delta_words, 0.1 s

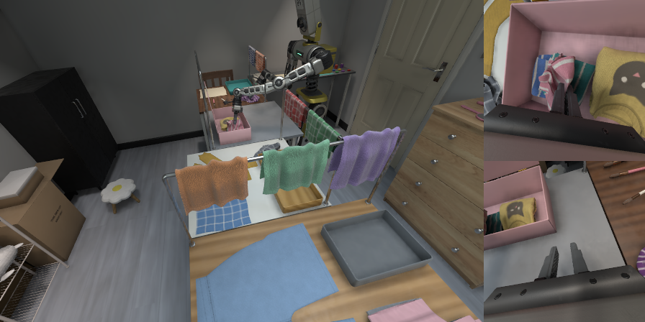R 30 654 1638, -63 77 -13, -20 0 98, 24. L -96 716 1314, -17 90 -41, -18 38 91, 3. Base. Camera 1583, -4 64 77, 100 6 0

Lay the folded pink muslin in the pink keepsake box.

R right 0 L left 1 down 8 away 6 tipaway 1 open 1 B500500500
